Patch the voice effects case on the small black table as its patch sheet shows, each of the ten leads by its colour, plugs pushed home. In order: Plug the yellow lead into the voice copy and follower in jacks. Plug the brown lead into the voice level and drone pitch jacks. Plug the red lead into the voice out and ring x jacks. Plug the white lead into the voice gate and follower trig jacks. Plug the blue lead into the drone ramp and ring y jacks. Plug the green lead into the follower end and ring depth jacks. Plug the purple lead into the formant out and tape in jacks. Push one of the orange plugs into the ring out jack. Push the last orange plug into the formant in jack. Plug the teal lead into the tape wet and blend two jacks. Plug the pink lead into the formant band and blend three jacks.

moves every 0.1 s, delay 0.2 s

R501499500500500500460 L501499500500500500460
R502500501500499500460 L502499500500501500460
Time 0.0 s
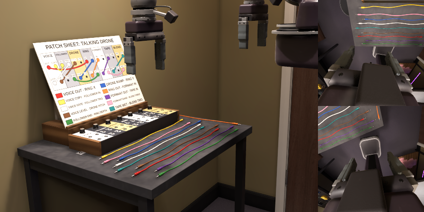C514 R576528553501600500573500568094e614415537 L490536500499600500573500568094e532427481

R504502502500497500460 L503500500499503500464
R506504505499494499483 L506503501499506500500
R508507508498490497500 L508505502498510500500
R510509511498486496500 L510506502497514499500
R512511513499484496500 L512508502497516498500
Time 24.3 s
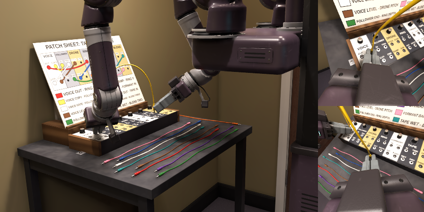C514 R496578555421561502502500600006e521477560 L447586534471561574593501536006e466483490

L502501499491500496500
L502501499487500495500
L502500498485500494500
L502498498485500494500
L502498498485500494500
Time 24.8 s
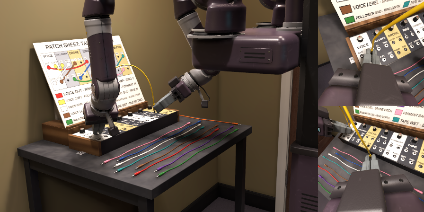C514 R496578555421561502502500600006e521477560 L447587533476575561594501535006e468475495

L502498499485500494500
L502497499485499494500
L502497499487500495500
L502498499492500497500
L501498499
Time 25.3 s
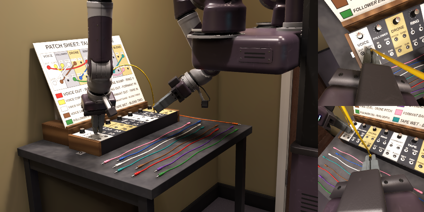C514 R496578555421561502502500600006e521477560 L447586533485592537593501536006e471467503

hold
hold
hold
L501499499503500502500
L501500499505500503500
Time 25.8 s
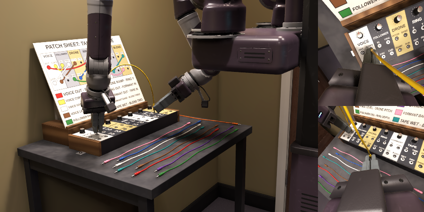C514 R496578555421561502502500600006e521477560 L447586533486593535593501536006e471466503

L501503499
L501506499500500500500
L501508499498500499500
L501509498497500498500
L501509498499500499500
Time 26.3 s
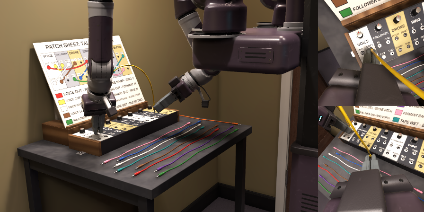C514 R496578555421561502502500600006e521477560 L447587533483590539593502536006e471468502

L501507497502500501500
hold
L501505498497499499500
L501503498
L501500499497500499500
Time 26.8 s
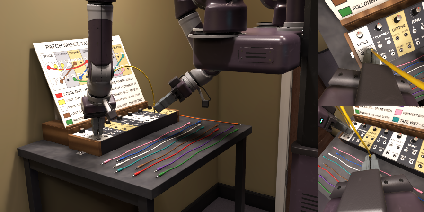C514 R496578555421561502502500600006e521477560 L447588532483590541593501536006e470470501

L501499499
hold
hold
hold
hold
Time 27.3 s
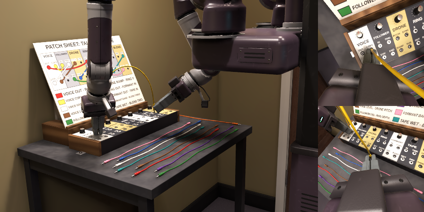C514 R496578555421561502502500600006e521477560 L447588533484591539593501536006e471469502

L501499499500500500510
L501499499500500500509
hold
hold
hold
L502499499
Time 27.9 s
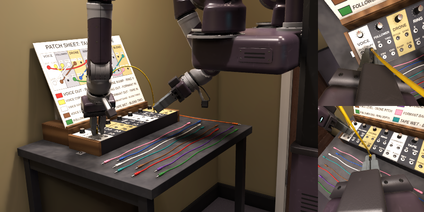C514 R496578555421561502502500600006e521477560 L447588532484591539593501536015e471469502

R499499497 L503497494
R495500493 L506494487
R489500486 L510490478
R481501478 L513487468
R473502473 L514486463
R467502473 L514486460
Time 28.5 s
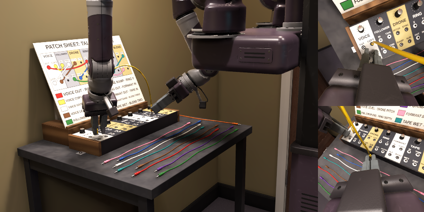C514 R492579551421561502502500600006e519477551 L450585525484591539593501536015e471464495

R464501479 L509486460
R462501487 L500488461
R461501495 L495492468
R461500499 L494495478
R465502501 L496497488
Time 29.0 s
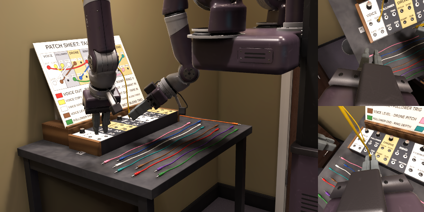C514 R472580540421561502503500600006e516476539 L453578503484590539593501536015e468457478

R471504502 L498498496
R480505501
R490506501
R497506501
R499503501
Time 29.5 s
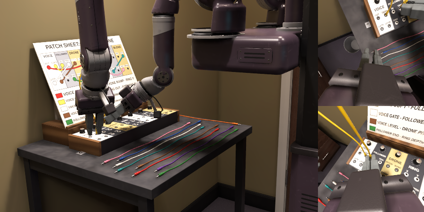C514 R455583540421561502502500600006e514480539 L451577499484591539593501536015e467456475

R501502501
hold
hold
hold
hold
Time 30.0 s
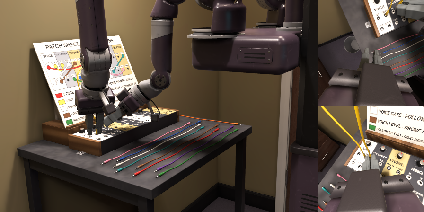C514 R454585541421561502502500600006e513481540 L451577499484591539593501536015e467456475

hold
hold
hold
hold
L502498501
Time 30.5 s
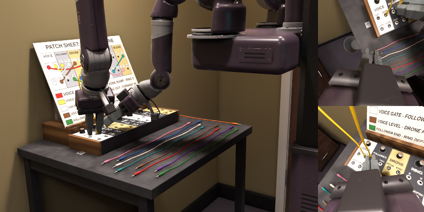C514 R454585541421561502502500600006e513481540 L451577499484591539593501536015e467456475

hold
hold
hold
R501503501
R501507502
R501507502
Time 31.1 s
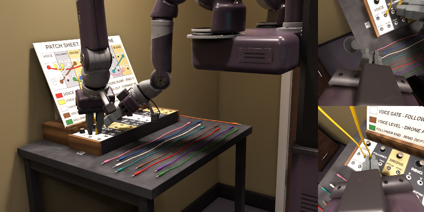C514 R454586541421561502502500600006e513482540 L451577499484591539593501536015e468456476

R502504501
R501501501
R501500501
R500500501
R499500500
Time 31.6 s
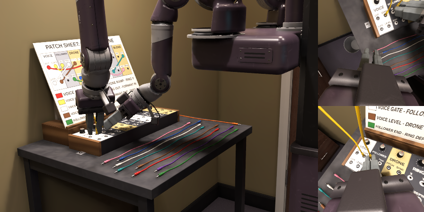C514 R454588541421561502502500600006e513484540 L451577499484591539593501536015e468456476

R500500498
R502500497
R503500498
R504499500
R504499502
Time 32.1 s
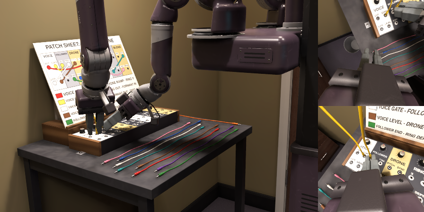C514 R454588541421561502503500600006e513485539 L451577499484591539593501536015e468456476

R503499503
R502499503
R500500503
R501501502
R502502500500501500500
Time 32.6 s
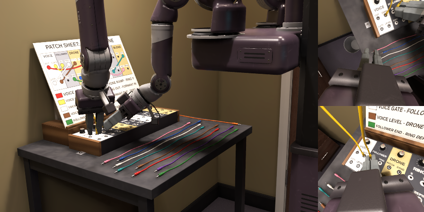C514 R454588541421561501502500600006e513485540 L451577499484591539593501536015e468456476

hold
hold
hold
hold
R502500501500500497500
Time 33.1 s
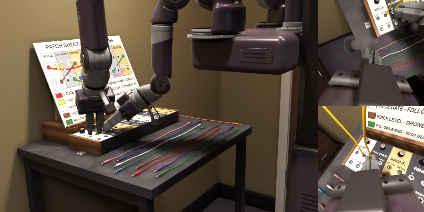C514 R454589541421561502503500600006e513485540 L451577499484591539593501536015e468456476

R502501501500500495500
R503501501500500489500
R504500501500500484500
R505499501500500481500
R505499501500500481500
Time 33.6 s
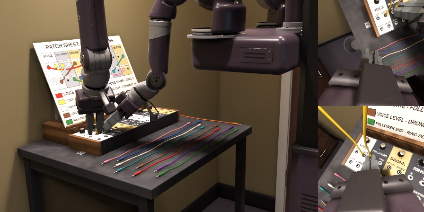C514 R454589541431572501502501600006e513480540 L451577499484591539593501536015e468456476

R505499501500500481500
R504499501501500483500
R504499501501501486500
R502498499499500490500e494497501
R501497499499500493500 Le502501500
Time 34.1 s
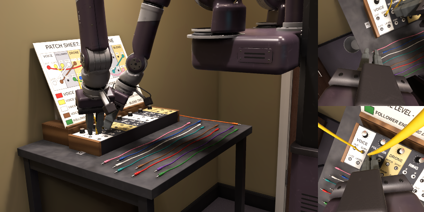C514 R455589541458591501503500600006e512474540 L451577499484591539593501536015e468456476

R502497502501500494500
R502497502501500494500
R502498501
hold
hold
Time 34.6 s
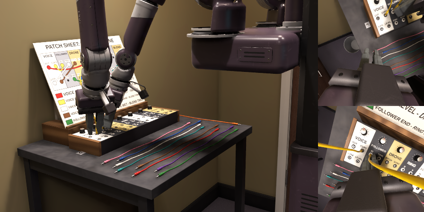C514 R456588541469595501503500600006e510473541 L451577499484591539593501536015e468456475

hold
hold
hold
hold
R502499501500500501500
R502500500500500503500
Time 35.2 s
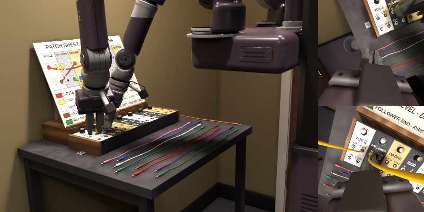C514 R456588541469595501503500600006e510473541 L451577499484591539593501536015e468456475

R502503500
R502506500500500499500
R503509500500500497500
R503511500
R504512501500500500500
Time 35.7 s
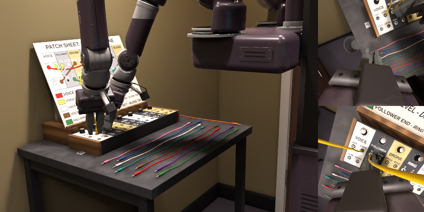C514 R456589541467594501503500600006e510474541 L452577499484591539593501536015e468456476

R504509500500500502500
hold
R504507500500500497500
R503503500
R503499500500500497500
